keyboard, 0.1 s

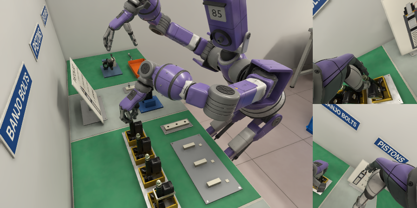R -159 309 844, 0 100 0, -94 0 -35, 96, tips 15 -12 123, 21 106 124, 4 106 125, -13 107 122. L -129 554 655, 1 100 1, 83 -1 56, 15, tips 15 -32 124, 23 -62 125, 6 -62 125, -10 -42 56. Base. Camera 1491, -2 59 80, 100 4 0

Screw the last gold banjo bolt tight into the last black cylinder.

L> q13 x1
